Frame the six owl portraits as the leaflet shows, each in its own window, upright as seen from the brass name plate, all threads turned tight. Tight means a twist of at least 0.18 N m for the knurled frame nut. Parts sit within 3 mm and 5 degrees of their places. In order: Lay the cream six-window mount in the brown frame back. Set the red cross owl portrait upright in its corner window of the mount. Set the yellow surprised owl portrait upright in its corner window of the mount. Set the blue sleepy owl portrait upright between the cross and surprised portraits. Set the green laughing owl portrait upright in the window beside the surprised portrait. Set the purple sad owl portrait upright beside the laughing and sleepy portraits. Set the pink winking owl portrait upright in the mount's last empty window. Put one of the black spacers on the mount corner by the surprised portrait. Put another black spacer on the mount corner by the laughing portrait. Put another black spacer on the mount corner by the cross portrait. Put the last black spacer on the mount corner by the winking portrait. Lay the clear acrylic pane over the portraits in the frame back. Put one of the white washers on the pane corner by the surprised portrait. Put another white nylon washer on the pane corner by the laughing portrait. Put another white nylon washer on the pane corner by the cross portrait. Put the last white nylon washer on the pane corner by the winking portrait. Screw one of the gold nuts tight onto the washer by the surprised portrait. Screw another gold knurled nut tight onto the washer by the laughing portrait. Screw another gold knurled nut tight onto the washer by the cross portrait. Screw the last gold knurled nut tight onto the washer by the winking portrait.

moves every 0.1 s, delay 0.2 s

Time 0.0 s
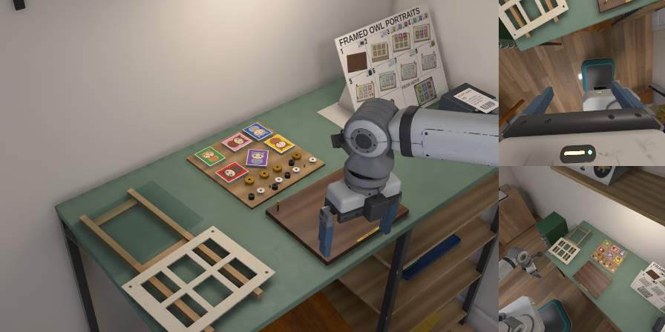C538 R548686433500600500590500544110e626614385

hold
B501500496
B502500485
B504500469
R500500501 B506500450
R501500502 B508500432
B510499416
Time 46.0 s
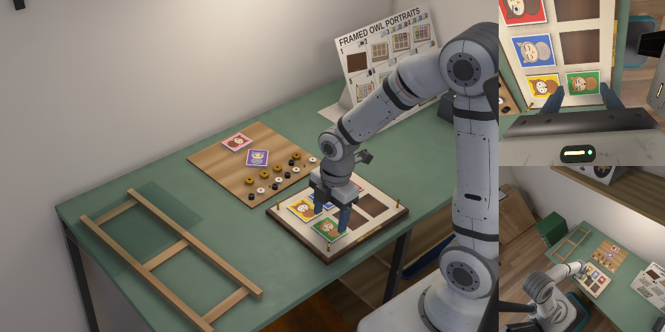C538 R549743511500600501565501424063e594617466

R465496557500481500500
R465499558500481500500
R464501559500481500500
R464501559500481500500
R464500558501481501500
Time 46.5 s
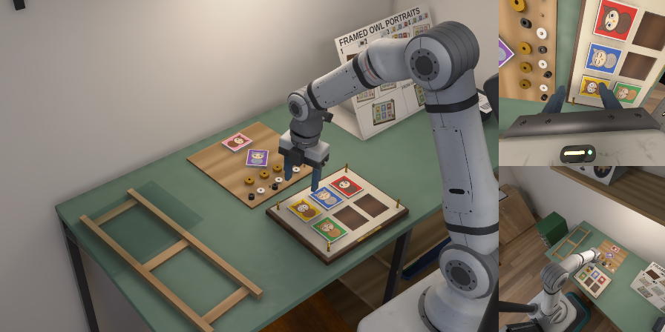C538 R532740540500600499586499449063e580626485

R464500558501481501500
R464501558501481500500
R466503554501482500500
R470506547501485501500
R482514529500490501500
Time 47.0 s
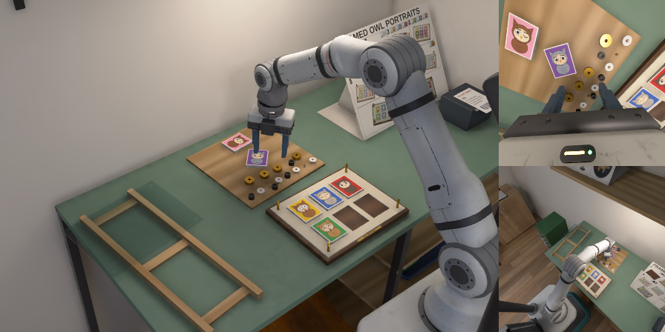C538 R514741571501600500598499481063e566644505

R493520512
R499514502
R500505500
hold
hold
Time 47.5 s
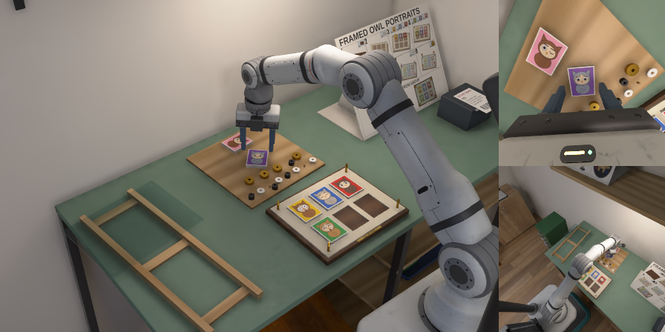C538 R509747579500600500599500490063e562653511

R500508499
R500517499
R501520499
R501516500
R501509500
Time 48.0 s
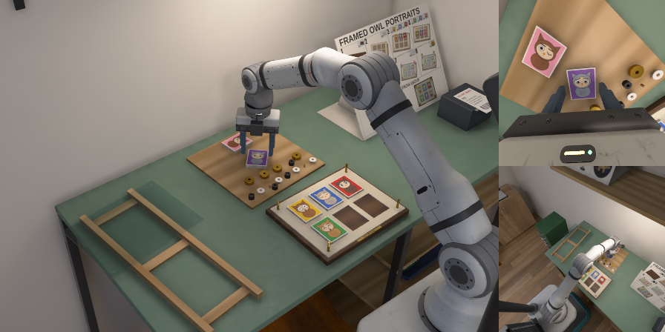C538 R509753578500600500599500489063e561654512

R500504500
hold
hold
R500499500500499500481
hold
R500500500
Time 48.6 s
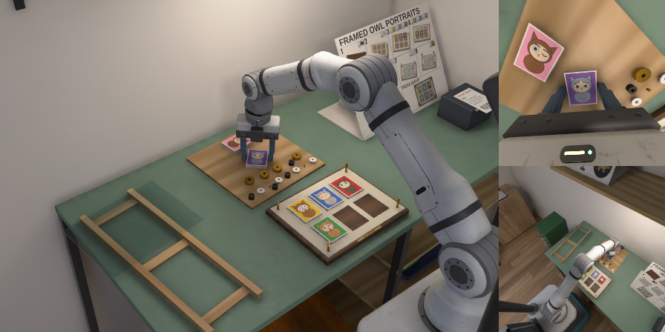C538 R509755578500600500599500490063e561655513

hold
hold
hold
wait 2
R500483500
R503467497
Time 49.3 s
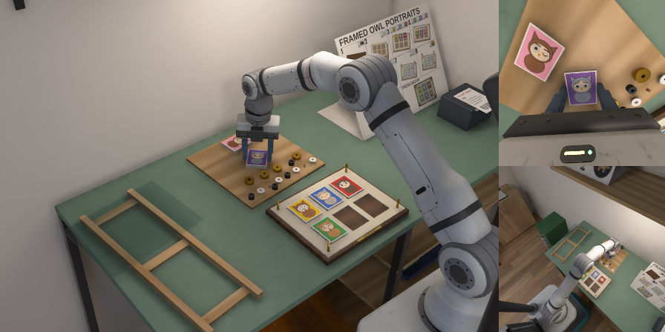C538 R509755578500600500600500490055e561656513

R515461485500495500500
R529469470500489500500
R539481459499485501500
R545493453499483500500
R547500451499481500500
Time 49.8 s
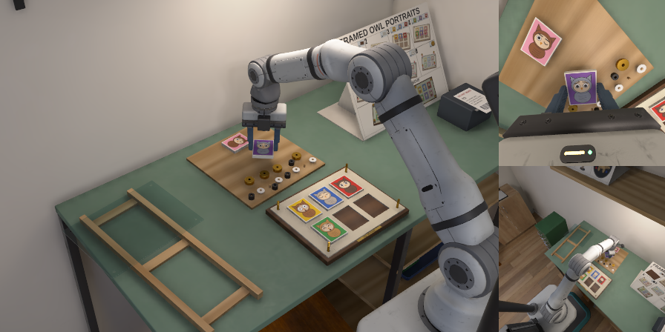C538 R517741570499600500600501500055e570640502

R547500450499481500500
R548499450498481500500
R548500450498482500500
R548500451498482500500
R547500451499482499500
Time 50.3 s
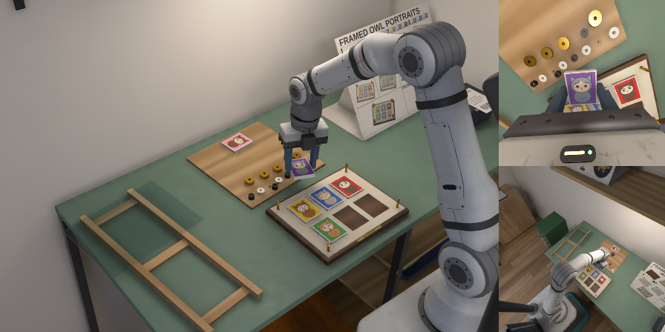C538 R541740544498600498594502533055e586624484

R544500453499482499500
R540501458499484499500
R528507472499489500500
R515512485499494500500
R505510495
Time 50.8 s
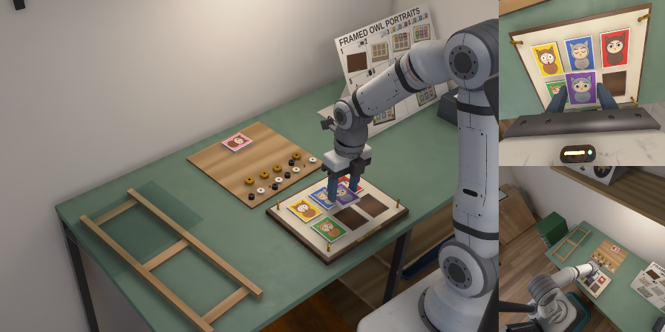C538 R563741520499600496580503560055e599616468

hold
hold
hold
hold
hold
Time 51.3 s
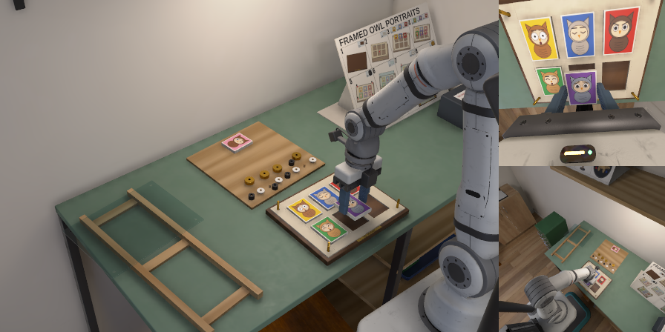C538 R565744518499600496578503562055e599616468

R500509500
R500517500
R500518500
R500513500
R500509500
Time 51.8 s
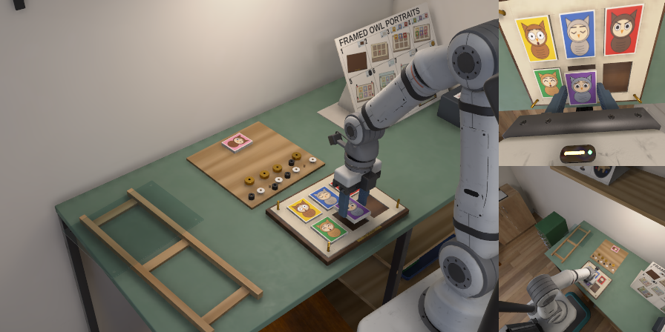C538 R565749518500600495578503562055e596618472

R500507500
R500504500
R500501500
R500501502
R501501504
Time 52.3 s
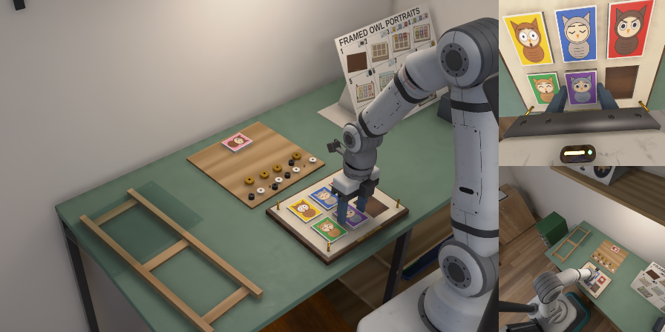C538 R565752518499600496578503562055e595618475

R500502504501500500500
R500502502503500499500
R500503501504500499500
R500502500503500500500
R500501500
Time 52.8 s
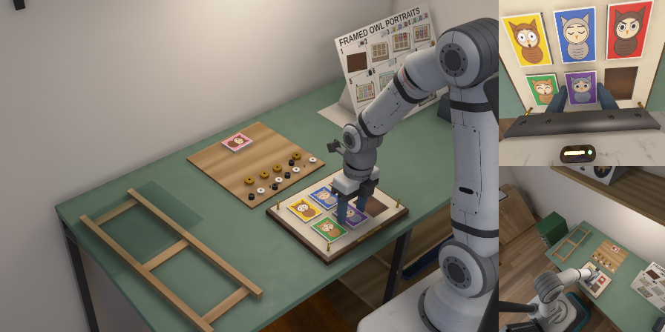C538 R565753519500600497578502562055e594619475

hold
hold
R500501500501500500510
R500501500501500500508
hold
hold
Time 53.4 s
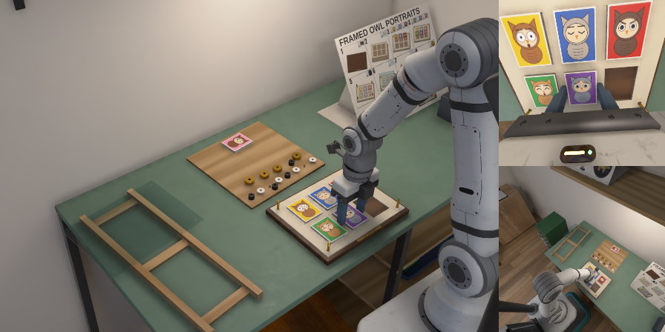C538 R565753519500600500578500562055e594619475

hold
hold
R500491500
R500476500
R492468508500500500514
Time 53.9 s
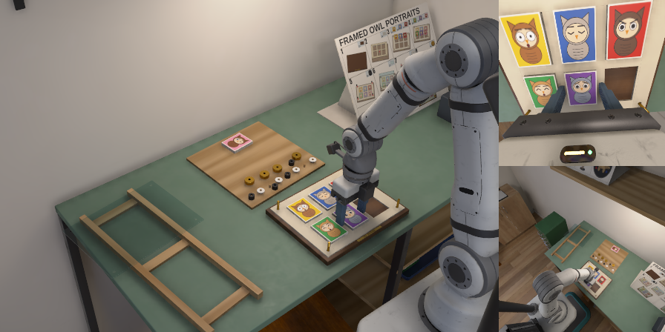C538 R565753519500600500578500562063e595618474

R479470523500499500500
R465481538
R458492545499499500500
R456498546500498500500
R456500547
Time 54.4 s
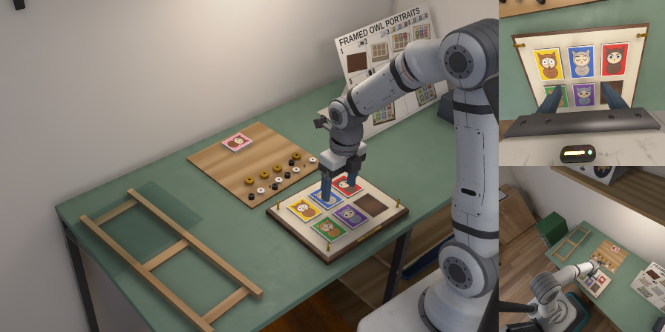C538 R553741532500600500577500563077e592619476

R456500548
R456501548500499501500
R455501548500498501500
R455500547
R456500547501498500500
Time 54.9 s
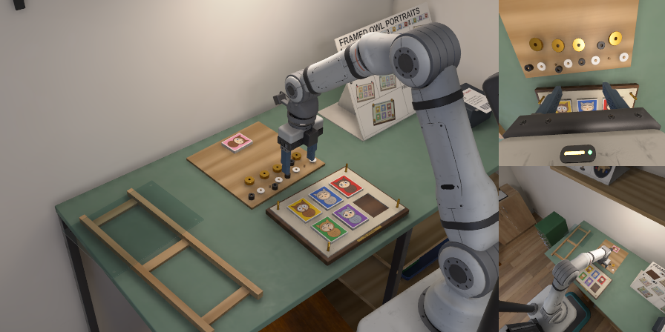C538 R530741558500600499576500565077e577632495

R456500547
R456500548501498501500
R455500548
R459502544500499501500
R465505537500499500500
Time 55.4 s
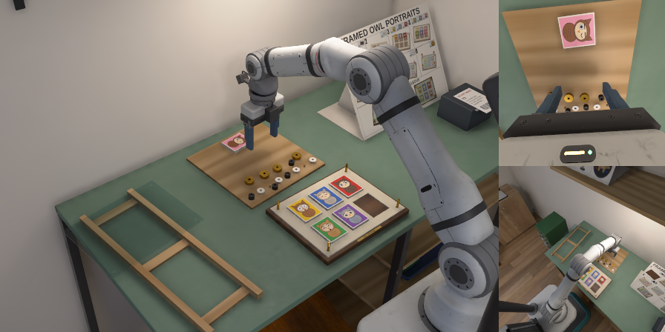C538 R508740583500600500574500568077e562654513

R473508530
R484514518501499501500
R494518507
R499511501
hold
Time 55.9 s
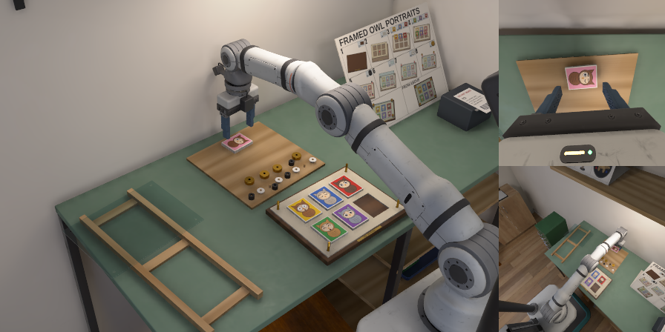C538 R496746596500600500573500569077e553679523

R500500500
hold
hold
R500509500
R500517500
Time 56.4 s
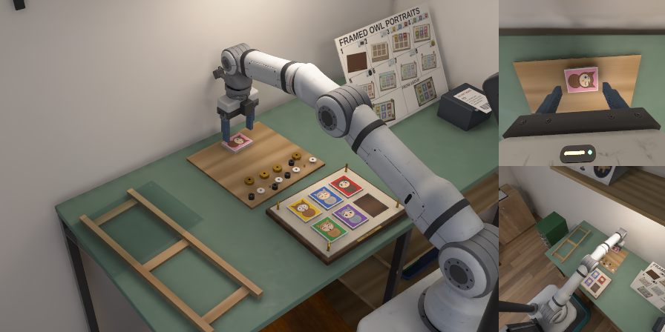C538 R496747596500600500573500569077e553679523

R500520500
R500515500500499500500
R500508500
R500503500
R500501500
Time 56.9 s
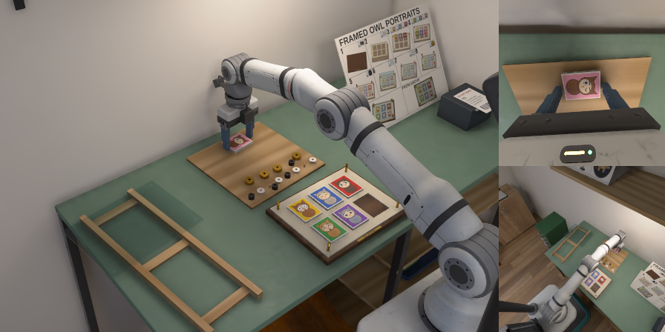C538 R496755596500600500572500569077e552681524

R501500500500500500481
hold
hold
hold
hold
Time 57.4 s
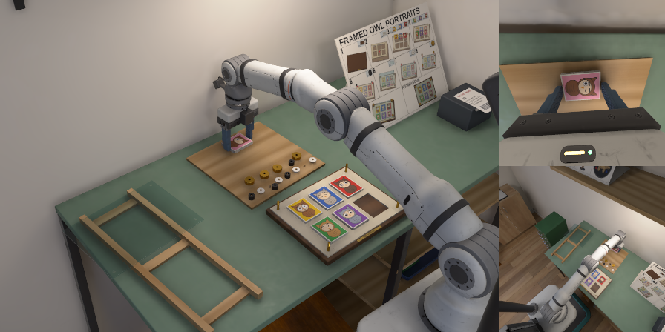C538 R496755596500600500572500569069e553681524

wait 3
R500484499
R502468498500499500500
R515461488500493500500
R532468477500485500500
R545480467500478500500
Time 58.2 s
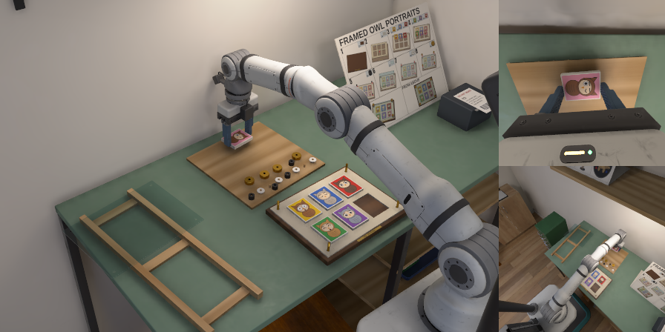C538 R496747595500600500571500570069e555674521

R551492462499475499500
R553500459498474499500
R554501459498474499500
R554500459499473499500
R554500460499473498500
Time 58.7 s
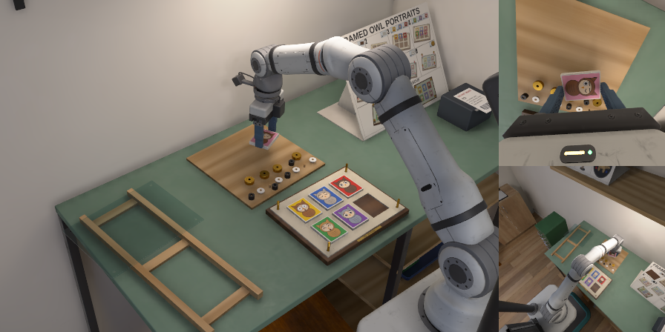C538 R520741577500600499537501593069e571642506

R554500460499474498500
R554500461499474499500
R554500460499473499500
R553500460499473498500
R553500461499474498500
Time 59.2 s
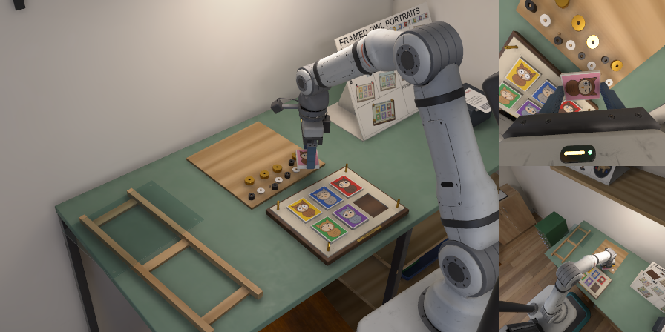C538 R548740556501600499490501599069e587626490

R553500461500474498500
R550500463500475499500
R544501467500478499500
R530507479499485499500
R516513489499492499500
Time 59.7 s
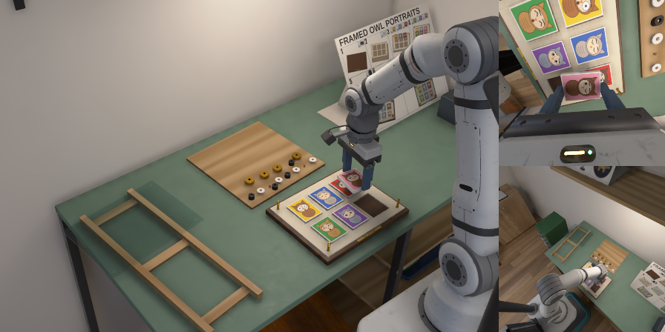C538 R574741535503600500447502584069e601617473

R506511497
hold
hold
hold
hold
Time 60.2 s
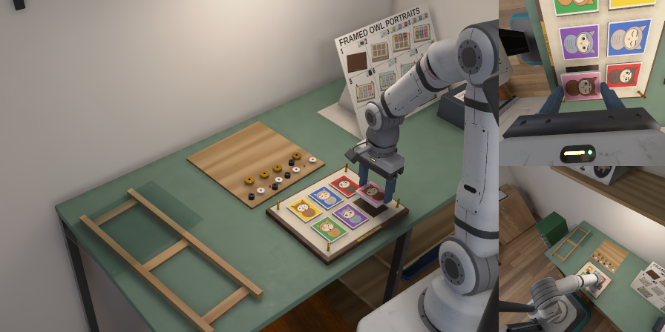C538 R580744530504600500438503578069e601617473

hold
R499507500
R499515501499500500500
R499517501
R500513501
